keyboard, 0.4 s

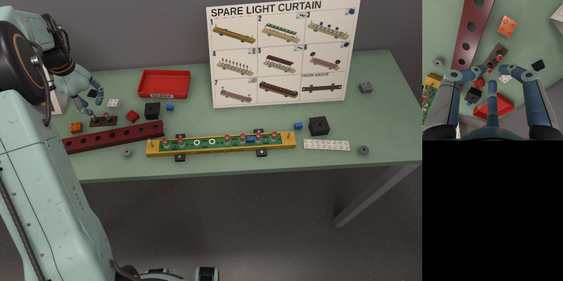R -410 627 529, 0 100 0, -11 0 99, 28, tips 0 -22 147, 19 11 147, -19 11 147. Base. Camera 722, -6 85 53, 100 7 0

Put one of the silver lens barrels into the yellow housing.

> a19 f30 w6 e4
